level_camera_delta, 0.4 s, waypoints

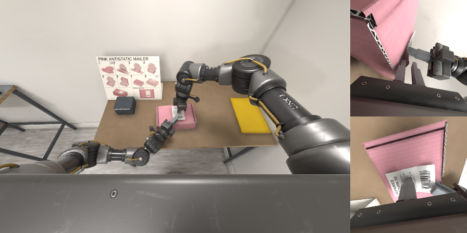R 24 613 433, -10 99 -2, 11 -1 -99, 0. L 6 605 369, 55 18 82, 9 -98 15, 16. Base. Head 0 57. Camera 700, 0 84 54, 100 0 0

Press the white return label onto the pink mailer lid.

R501505500500500500500 L487492480500500500509 B500500500
